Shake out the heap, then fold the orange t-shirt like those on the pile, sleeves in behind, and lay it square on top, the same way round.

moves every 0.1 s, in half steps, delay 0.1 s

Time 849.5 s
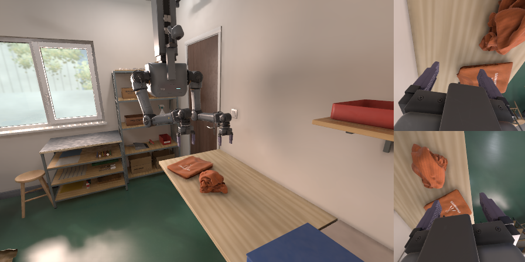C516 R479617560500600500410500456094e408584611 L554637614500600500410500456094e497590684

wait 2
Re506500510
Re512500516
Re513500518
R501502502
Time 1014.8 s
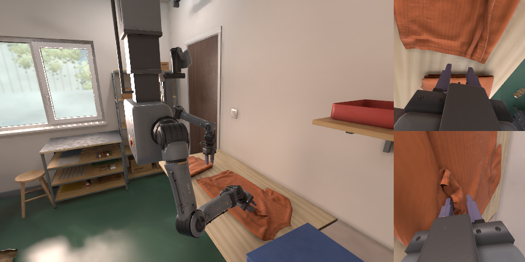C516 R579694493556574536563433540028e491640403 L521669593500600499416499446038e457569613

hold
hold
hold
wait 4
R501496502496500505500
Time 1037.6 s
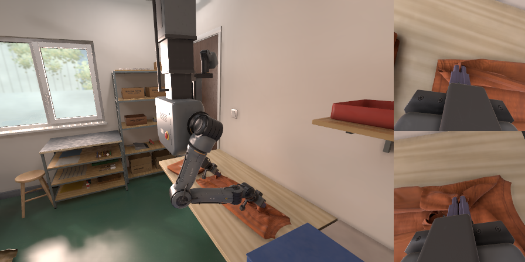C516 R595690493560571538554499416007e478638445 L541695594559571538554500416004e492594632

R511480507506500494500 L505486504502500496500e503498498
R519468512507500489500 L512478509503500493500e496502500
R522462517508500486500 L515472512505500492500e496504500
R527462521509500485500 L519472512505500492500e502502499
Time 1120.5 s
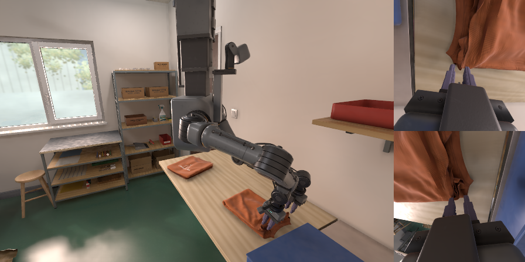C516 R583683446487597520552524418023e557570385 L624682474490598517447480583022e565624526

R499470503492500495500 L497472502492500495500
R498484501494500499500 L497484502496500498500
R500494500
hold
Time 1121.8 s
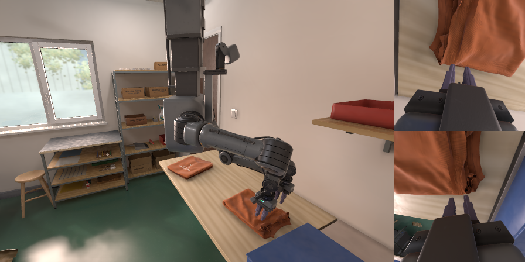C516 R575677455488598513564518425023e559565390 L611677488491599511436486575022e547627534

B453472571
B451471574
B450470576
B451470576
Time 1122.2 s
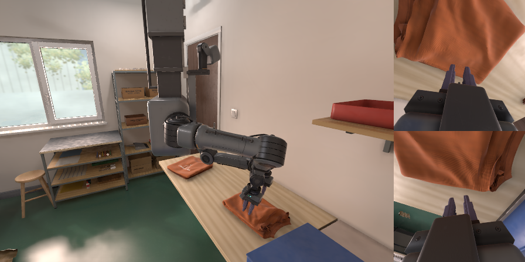C516 R560677465485598510579518441023e559565398 L588677505489599508421486559022e517627536

B453471573
B456474568
B460477561
B466480552
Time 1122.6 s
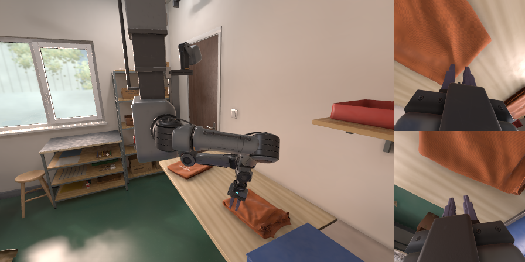C516 R544677471483598507590518460023e557565406 L563677517487599506410486541022e485627532

B472484543
B479488532
B487493520
B495497508
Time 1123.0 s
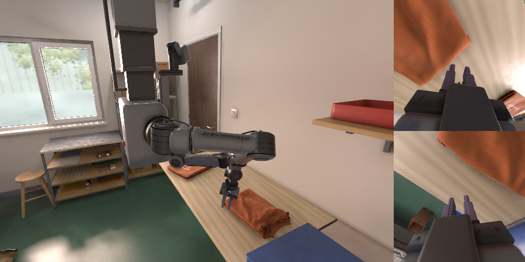C516 R535677473483598505594518471023e556565411 L548677521487599504405486529022e467627525

hold
hold
hold
R497500499
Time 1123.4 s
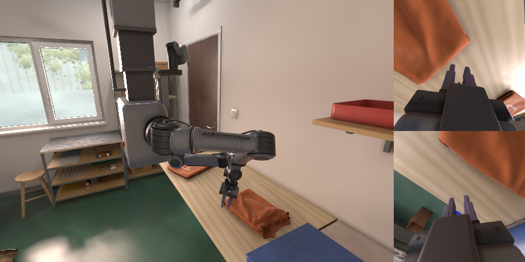C516 R535677474483598505594518471023e556565411 L548677521487599504405486529022e466627525

hold
hold
R503500501500494500540 L494500501500498500540
R508502502502486499540 L488498503501496497540
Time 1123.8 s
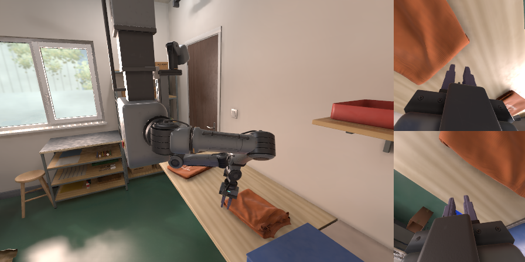C516 R535677474483598504595518473023e556565411 L547677521487599504405486528022e465628525

R514504503502476499540 L479498504500492496540
R517504504502468499540 L473498505500490496540
R518502503503464498540 L469498507501490494540
R521502504503464498540 L469498507501490494540
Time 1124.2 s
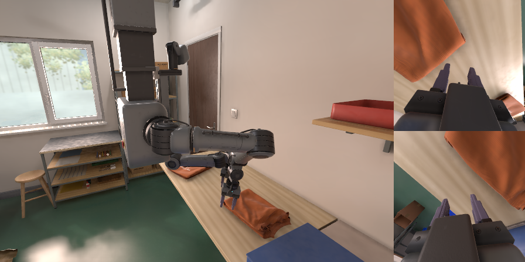C516 R538678474483598503598517491060e556564414 L543677522490599504403489523052e461630526

R519504505503464498527 L468498505501488494535
R519504505503464498500e499484522 L469496507500488493500
R519504505502464496500e498484520 L469496507499490494500
R521504504502466496500e499502514 L471498506500490496500
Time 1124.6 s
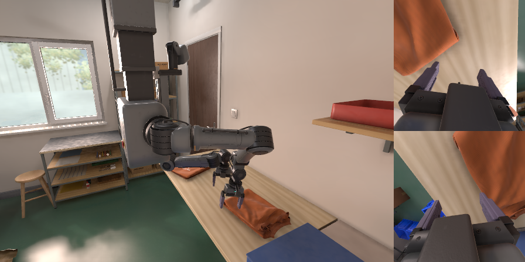C516 R542679475484599501597516519094e556562417 L536676523495600503401494515094e452634529

R521504504502466499500e499512506 L471498506501488494500
R519502505502466499500 L468498505501488494500
R519504505503464498500 L469496507501490494500
R519504505503464498500 L469496507500490496500
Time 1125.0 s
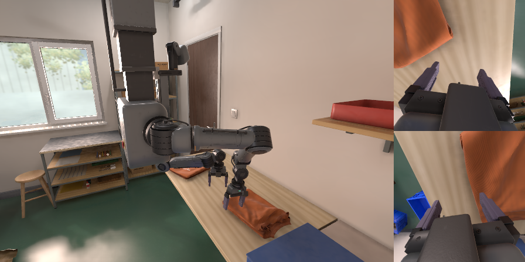C516 R547680476486599498589514544094e555563420 L529675525499600504400498506094e444637532

R521504504503466498500e498500508 L471498506500490496500
R521502504502466496500e499508506 L471498506501488494500
R519504505502464496500 L469498507500488493500
R518504506503464498500 L468496505500490493500
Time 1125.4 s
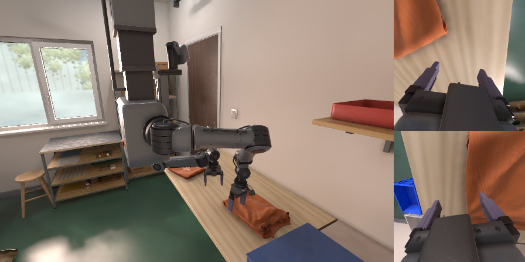C516 R551680477488599497574511567094e555563422 L523675526503600504400503498094e436638535

R519504505503466498500e499500510 L468496505501490494500
R523504503502466499500e499512506 L471496506500490496500
R521504504502464499500 L471498506500490496500
R519504505503464498500 L470498509501488494500
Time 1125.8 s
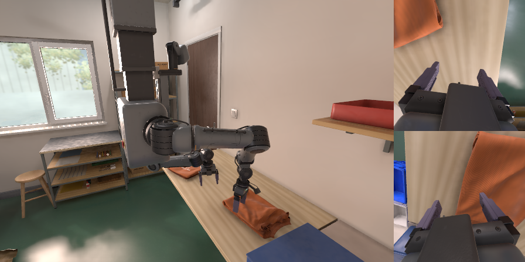C516 R556681478490599496553509584094e555564424 L516674527507600504401508490094e428639538

R520502506503466498500e499500510 L469498507501488494500
R520504506503466498500e498508501 L471496506501490494500
R519504505502466496500e499506506 L471496506501490494500
R519504505502464496500e498500508 L469496507499490494500
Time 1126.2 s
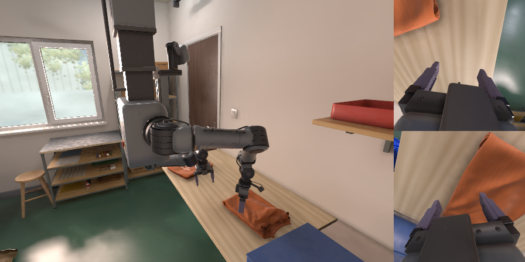C516 R560682479493600496529506596094e554564426 L509673529511599506402512482094e420639542

R520502506503464498500e499502506 L469498507499490494500
R521504504503466498500e498508501 L469498507501488494500e468492524
R521504504503466498500e499506503 L471496506501488494500e470490528
R520504506503464498500e499506503 L469496507501490494500e467490523
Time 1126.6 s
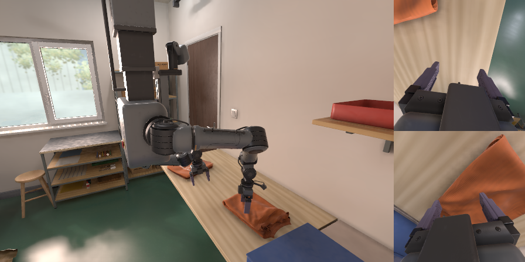C516 R564683480496600497502503600094e554565427 L502672531515599507405517473094e412638546

R520504506503464498500e499508503 L468496505501490494500e465488519
R519504505502466499500e498506504 L469498507500490496500e465488519
R519502505503466498500 L469498507499490494500
R520504506502464496500e498500504 L471496506500490493500
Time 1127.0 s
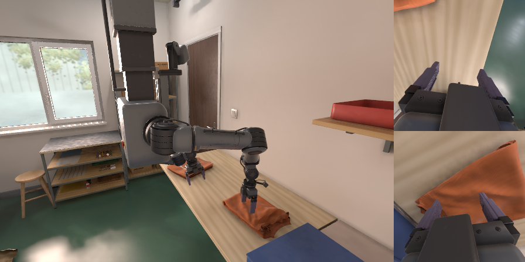C516 R569684481497600498475501597094e554566428 L495672532519598509408521466094e405635551

R519504505502464496500e499508503 L469496507501488494500
R518504506503466498500e499506498 L470498509501490494500
R517502504502474499500 L477498505500492496500
R511502503502482499500 L484498500501494497500
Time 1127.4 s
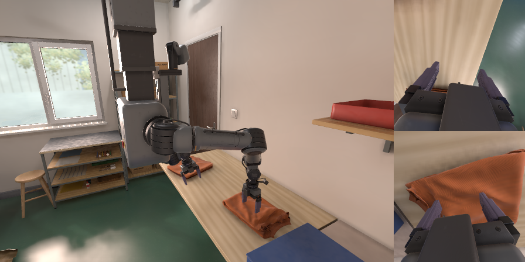C516 R573684483500600500451500587094e554567429 L489671534523597511412525459094e397631555

R506500501 L492498502
R503500501500498500500
hold
hold
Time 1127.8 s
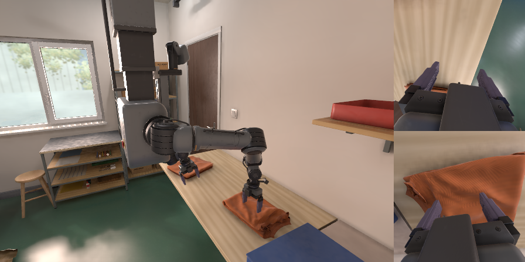C516 R574685483500600500446500584094e553567429 L487671534524596512413526457094e395630558

R500508500
R500518500e497520499
R500530500e494534499
R499538498
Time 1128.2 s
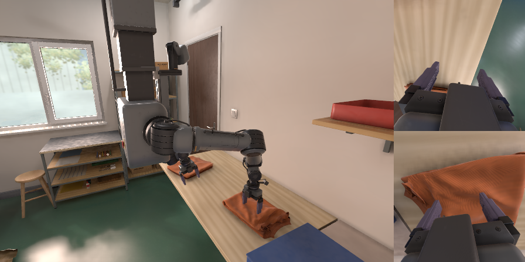C516 R574687483500600500446500584094e553569430 L487671534523597512413526458094e395630558

R498542501
R500542500
R500534500
R500522500
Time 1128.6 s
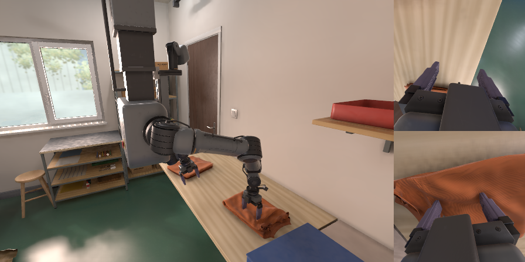C516 R574696483500600500446500584094e551576432 L487671534523597512413526458094e395630558

R500510500
hold
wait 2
R499506498500502500500 L500500500
R498508497500504500500
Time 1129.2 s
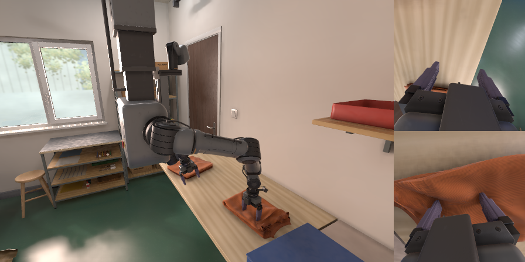C516 R574698483500600500446500584094e550578433 L487671534523596512413526458094e395630558

R489506493500510500500
R481506488499514498500
R473506483499516498500
R469506484498516501500
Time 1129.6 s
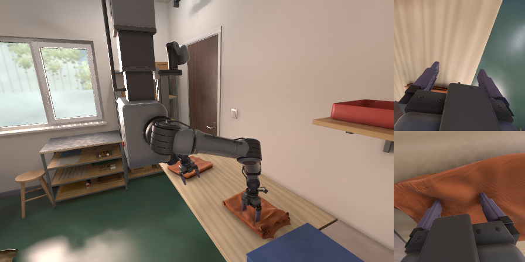C516 R573698482500600500451500587094e551579431 L488671534523596512413526458094e395630558

R469506484498516501500
R472506484498516501500
R473506486498518501500
R471504487498516501500
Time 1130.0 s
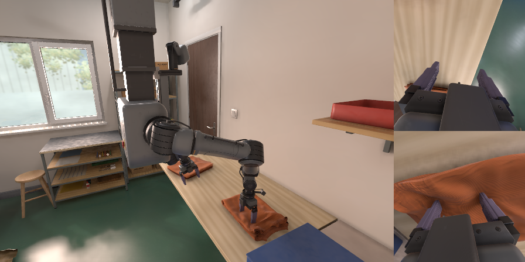C516 R567698479500600500464500593094e552579425 L488671534523596512413526458094e395630558

R471506487498516501500
R472506489498516501500
R476504491498512501500
R481506493498508501500
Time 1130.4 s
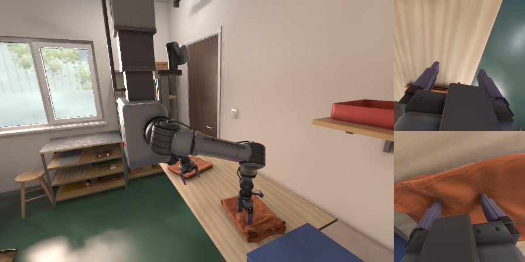C516 R563698478500600500474500597094e552580422 L488671534523596512413526458094e395630558

R488506496
R491506496500502500500
hold
R493506497
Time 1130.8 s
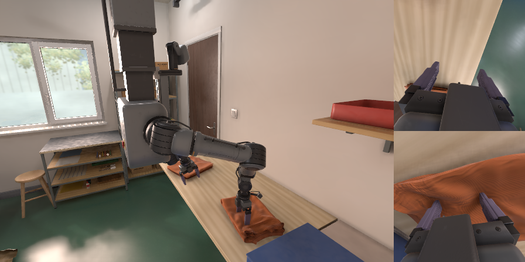C516 R561698477501600501478500598094e552580421 L488671534523596512413526458094e395630558

hold
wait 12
R488506496498504501500
R482506494498508501500
R474506492498512501500
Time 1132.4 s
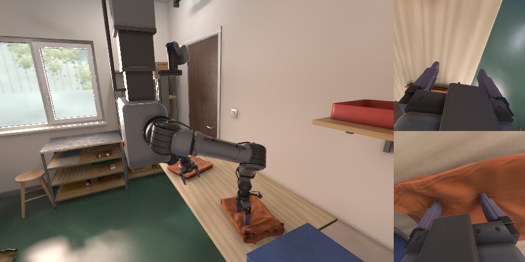C516 R560698477501600501479499598094e552580421 L488671534523596512413526458094e395630558

R467506492498518501500
R463506492498520501500
R464506494498520501500
R462506495498520501500
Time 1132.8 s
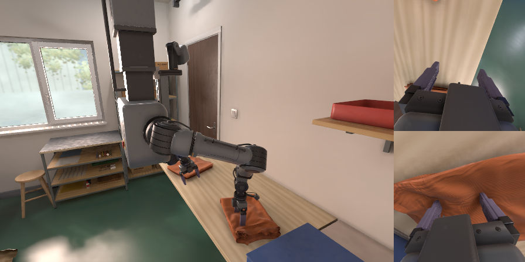C516 R555698476501600500491500600094e552582418 L488671534523596512413526458094e395630558

R461506498498520501500
R463506497498520501500
R464506499499520503500
R462506500499520503500
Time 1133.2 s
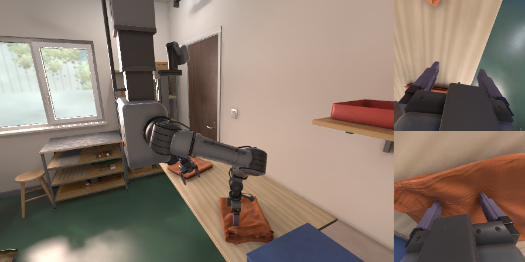C516 R548698476501600500506500600094e551584417 L488671534523596512413526458094e395630558

R463506501498520501500
R464506503498520501500
R463506504498520501500e495508508
R464506506498520501500
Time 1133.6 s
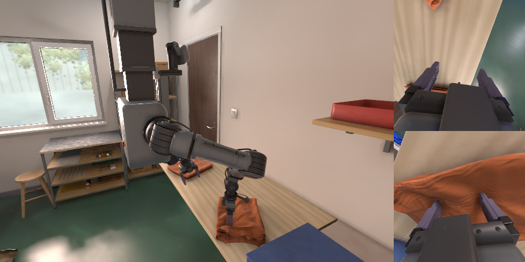C516 R542698476500600500521499598094e551586416 L488671534523596512413526458094e395630558

R463506509498520501500
R463506509498520501500
R463506509498520501500
R464506510499520503500
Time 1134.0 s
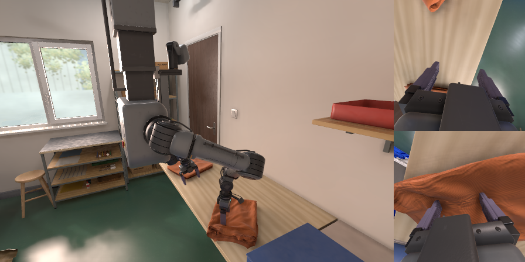C516 R535698478501600500538500593094e549589418 L488671534523596512413526458094e395630557

R465506512501520502500
R468506513498520501500
R467506515498520501500
R467504518499520503500
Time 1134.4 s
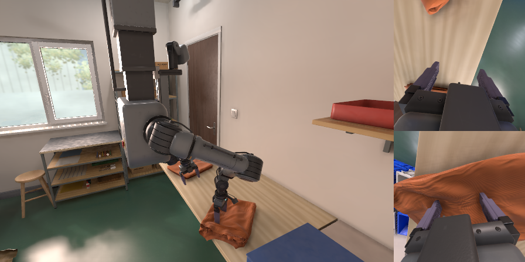C516 R530698481501600500550499587094e548591420 L488671534523596512413526458094e395630557

R467506515498520501500
R470506516498520501500
R469504519501520502500
R472506519500520500500
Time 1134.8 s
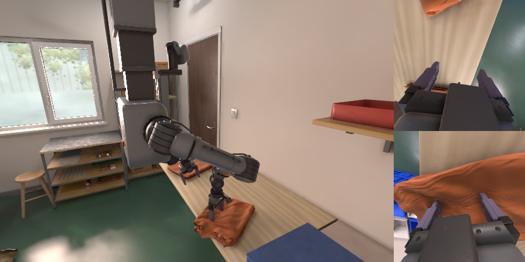C516 R524698484501600500562499578094e546594423 L488671534523596512413526458094e395630557

R473506521498520501500
R472504524499520503500
R474506523499520503500
R478506518498516501500
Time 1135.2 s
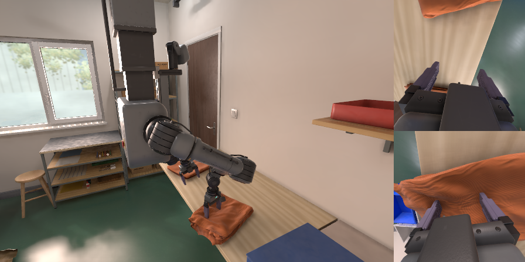C516 R519698489501600500573499568094e544597427 L488671534523596512413526458094e395630557

R484504512500510500500
R488506507
R494506501499502503500
R496504500
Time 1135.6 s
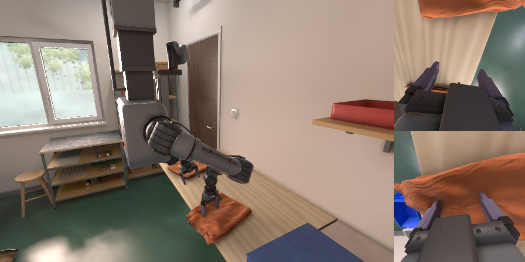C516 R516698492501600500579499562094e542599430 L488671534523596512413526458094e395630557

hold
hold
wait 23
R493506504500502500500
R490506511500506500500
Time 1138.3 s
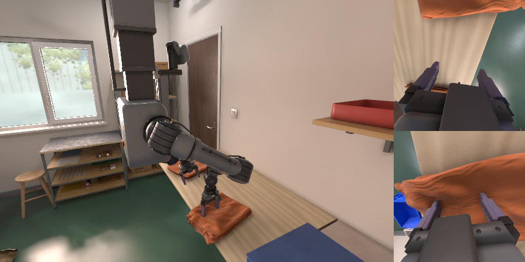C516 R516698492501600500579499561094e542599430 L488671534523596512413526458094e395630557

R487504517499512503500e494502520
R486504523499516503500
R485506526500518500500
R485506526500518500500
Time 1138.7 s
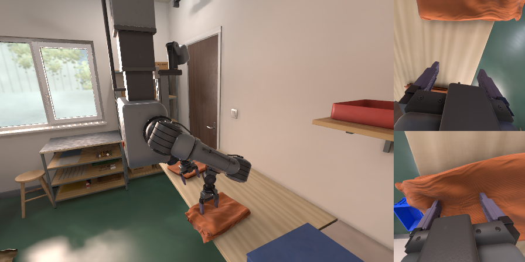C516 R514698495501600500585499553094e541599433 L488671534523596512413526458094e395630557

R486504527499518503500
R488504526499518503500
R488506522501514502500
R492506514500510500500
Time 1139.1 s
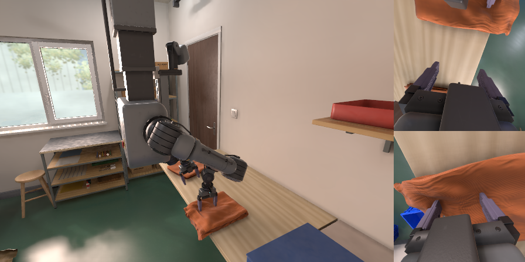C516 R512698501500600500591500542094e538601438 L488671534523596512413526458094e395630558

R495504508
hold
hold
hold
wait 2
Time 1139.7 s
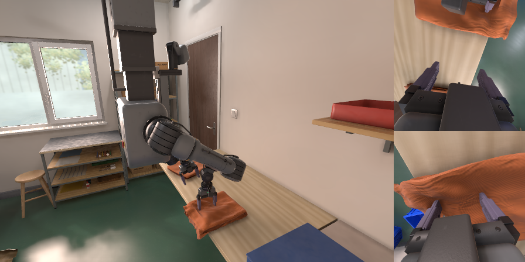C516 R511698502501600500592499539094e537602439 L488671534523596512413526458094e395630557

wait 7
R497490502
R497474502
R499456503e520464506
R503442501e530440514
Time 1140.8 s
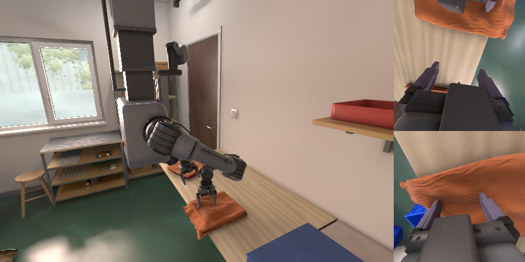C516 R511695502500600500592500539094e538601439 L487671534523597512413526458094e395630557

R507444496502498496500e529436513
R507454489505498492500e526442505
R510462475504496491500e526448493
R516464462503496489500e527460474
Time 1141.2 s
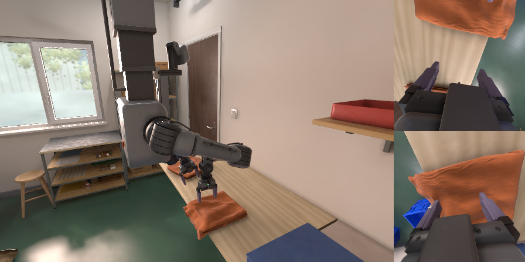C516 R512683500504600503592495540094e544588441 L487671534523597512413526458094e395630558

R524468448504496488500e527462460
R528472438505496490500e528452457
R531478427505496490500e528456443
R533484424505498490500e523472430
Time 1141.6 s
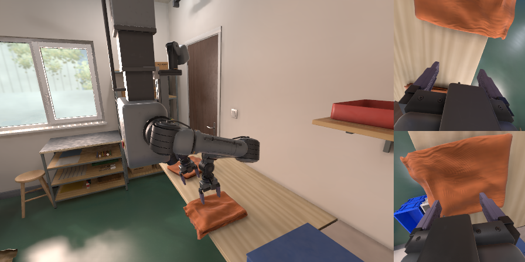C516 R518676489513599507589486542094e550578434 L487671534523597512413526458094e395630557

R526490432504498491500
R517496452501498494500
R510500478501498497500
hold
